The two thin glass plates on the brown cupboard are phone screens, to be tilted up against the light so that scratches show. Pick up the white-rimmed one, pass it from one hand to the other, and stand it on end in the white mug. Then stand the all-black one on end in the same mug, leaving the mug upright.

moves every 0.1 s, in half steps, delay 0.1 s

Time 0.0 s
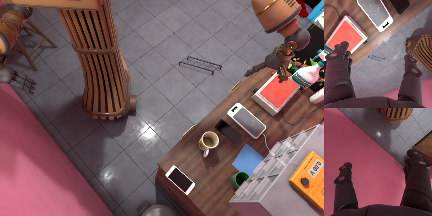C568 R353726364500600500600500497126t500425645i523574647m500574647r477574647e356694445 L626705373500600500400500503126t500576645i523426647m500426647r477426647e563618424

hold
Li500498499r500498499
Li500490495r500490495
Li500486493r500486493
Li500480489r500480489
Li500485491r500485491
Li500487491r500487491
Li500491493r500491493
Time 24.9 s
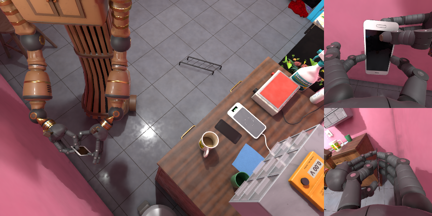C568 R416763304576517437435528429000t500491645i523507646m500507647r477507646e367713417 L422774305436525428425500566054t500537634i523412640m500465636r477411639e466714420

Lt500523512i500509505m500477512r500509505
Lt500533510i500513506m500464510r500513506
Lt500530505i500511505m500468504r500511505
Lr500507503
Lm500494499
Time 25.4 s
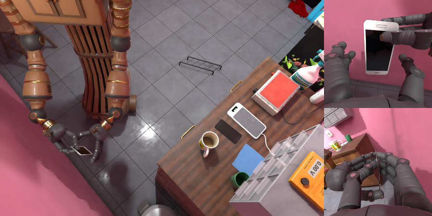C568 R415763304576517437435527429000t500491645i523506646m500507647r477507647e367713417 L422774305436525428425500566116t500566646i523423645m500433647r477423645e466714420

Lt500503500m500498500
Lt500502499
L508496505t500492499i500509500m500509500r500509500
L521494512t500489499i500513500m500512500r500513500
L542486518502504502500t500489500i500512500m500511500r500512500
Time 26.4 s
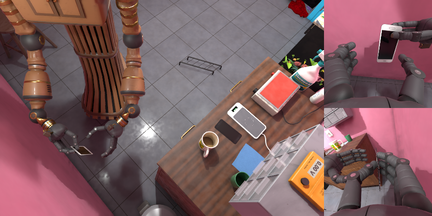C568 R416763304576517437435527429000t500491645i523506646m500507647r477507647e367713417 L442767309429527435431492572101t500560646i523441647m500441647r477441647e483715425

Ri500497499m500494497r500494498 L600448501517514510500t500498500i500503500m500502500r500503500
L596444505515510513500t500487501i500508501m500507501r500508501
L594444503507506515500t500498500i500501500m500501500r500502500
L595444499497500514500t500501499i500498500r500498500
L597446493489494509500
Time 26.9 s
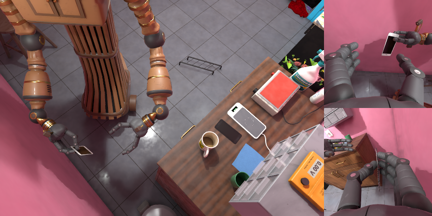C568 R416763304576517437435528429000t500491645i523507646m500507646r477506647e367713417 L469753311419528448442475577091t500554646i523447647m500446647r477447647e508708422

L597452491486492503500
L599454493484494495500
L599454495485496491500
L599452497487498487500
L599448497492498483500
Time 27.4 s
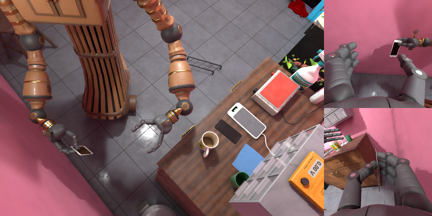C568 R415763304576517437435528429000t500491645i523507646m500507646r477506647e367713417 L497739309422521442438485577097t500559645i523443647m500444647r477443647e526698423

L597444499494500481500
L594442503496502482500
L594444505498500482500
L594444505500496480500
L594454505502490482500
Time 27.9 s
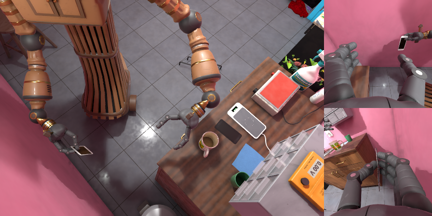C568 R416763304576517437435528429000t500491645i523507646m500507646r477506647e367713417 L521726309426530440437498578097t500559645i523443647m500444647r477443647e545681424

L596470507503484486500
L594494509503476492500
L587520512502468496500
L581544520504464500500
L572560525504462502500
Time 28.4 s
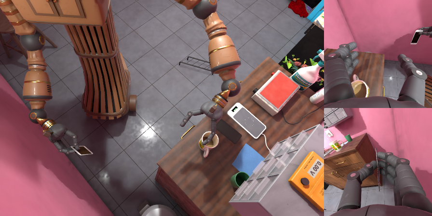C568 R415763304576517437435528429000t500491645i523507646m500507646r477506647e367713417 L549720312442541429424505565097t500559645i523443647m500444647r477443647e555665428

L565570532504462502500
L562574542506462501500
L560574548508464501500
L554572549508468501500
L544560542506474499500
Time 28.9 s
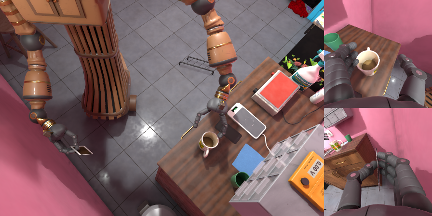C568 R415763304576517437435527429000t500491645i523507646m500507646r477506647e367713417 L568739321469544416406501535097t500559645i523443647m500444647r477443647e553667435

L529542531504482498500
L516522518504490498500
L505508507
L500500500500498500500
hold
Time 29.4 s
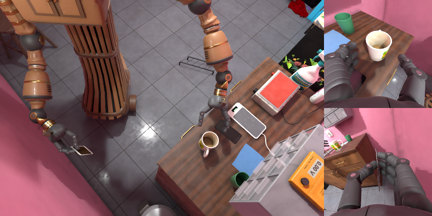C568 R416763304576517437435528429000t500491645i523507646m500507646r477506647e367713417 L576749328482548414402500521097t500559645i523443647m500444647r477443647e551670439

hold
L497504492t500498500
L496510482t500491501i500503500m500504500r500504500
L493516467t500496500m500503500r500503500
L490522457t500494500m500503500
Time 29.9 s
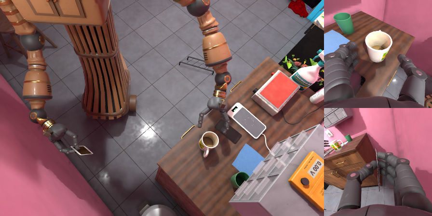C568 R416763304576517437435527429000t500491645i523507646m500507646r477506647e367713417 L575750326482548414402500520095t500557645i523444647m500444647r477444647e550673437

L488522455t500485500i500508501m500507501r500507501
L490522459t500500501i500501500m500502500r500502500
L491520465t500493500i500505500m500506500r500506500
L493516469t500507499i500498499m500498499r500498499
L494512477
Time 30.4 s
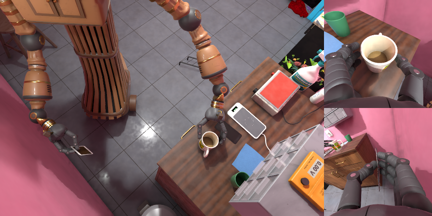C568 R415763304576517437435528429000t500491645i523507646m500507646r477506647e367713417 L573756315482548414402500520081t500549646i523449647m500450647r477450647e542684426

L495508485r500497500
L499502492t500503500m500498500
L500500498
hold
hold
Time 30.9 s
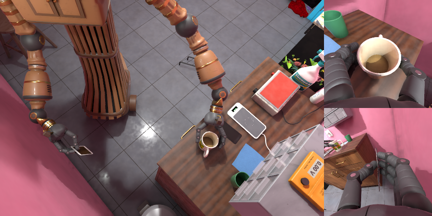C568 R416763304576517437435528429000t500491645i523507646m500507646r477506647e367713417 L572758311482548414402500520088t500554645i523448646m500448646r477447647e540686422

R500496500498500502500t500511496i500495499m500493497r500494497 Lt500494500i500505500m500505500r500504500
R498490502496498504500t500512495m500492497r500493497 Lr500505500
R498484504491496507500i500494498 Li500506500m500505500
R496478504489494509500 Li500506500m500505500r500505500
R496474504487492509500 Li500505500m500505500r500505500
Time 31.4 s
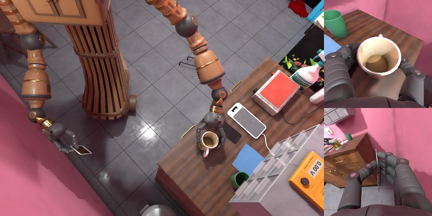C568 R415760304577517438436521426000t500491645i523507647m500507647r477506646e367713418 L572758311482548414402500520079t500549645i523453646m500452646r477452647e540686422

R495472506487492511500 Lt500499500i500505500m500505500r500505500
R495472506487492511500 Lt500497500i500505500m500505500r500505500
R495472506485492509500 Li500505500m500505500r500505500
R495474506485492509500 Lt500496500i500505500m500500501r500505500
R496476504487494509500 Lt500501500i500505500m500499500r500499500
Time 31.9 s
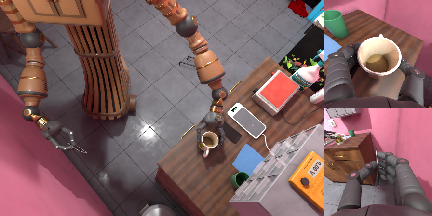C568 R414753306579517442440506420000t500491645i523507647m500507647r477506646e366714420 L572758311482548414402500520072t500547645i523460646m500457646r477457647e540686422

R496480502491496507500 Li500505500r500499500
R498486502494496503500 L500496500t500497500i500501500m500502500r500502500
R498494502 L500488500t500490500i500503500m500505500r500505500
L496478502500502500500t500485499i500505500m500507500r500508500
R500498502500500500500 L480470504500506500500i500506499m500507499
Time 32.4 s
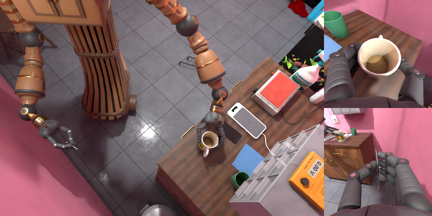C568 R413749306581517443443498418000t500491645i523507647m500507647r477506646e366714421 L572757311482548414402500521071t500546645i523462647m500457647r477458647e540686422

R500498502 L459468506500510500500t500486498i500508499m500508499r500509499
L429474509500518500500t500486499m500509499
L409482511500524500500
L396490512502530500500
L393494510502532500500
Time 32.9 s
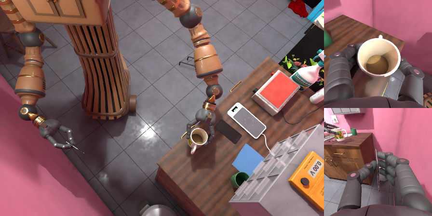C568 R413749306581517443443498418000t500491645i523507647m500507647r477506646e366714421 L555751313469549418406500535069t500545645i523462646m500458647r477458647e544682431

L391498506500534500500
L391502504500536500500
L392504500500536500500
L392510498500536502500
L394518496500534502500
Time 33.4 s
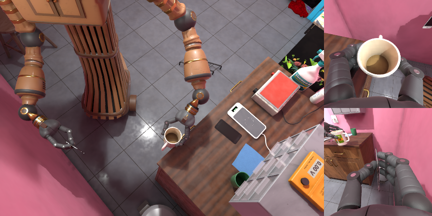C568 R413749306581517443443498418000t500491645i523507647m500507647r477506646e366714421 L524752314445549432423500563069t500545645i523462646m500458646r477458647e539688431

L396524494500530500500
L396530492500526500500
L398536492500520500500
L400542491500514500500
L402548491500510500500
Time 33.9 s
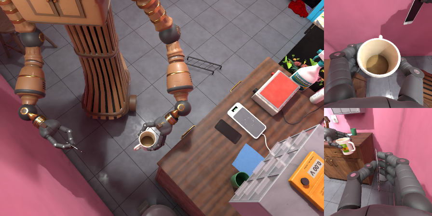C568 R413749306581517443443498418000t500491645i523507647m500507647r477506646e366714421 L495761312430548447440500580069t500545645i523462646m500458646r477458647e523701422

Ri500493496m500492496r500494497 L404552491
L406554491
L406556491500496498500
L408558493500494498500
L408556493500492500500
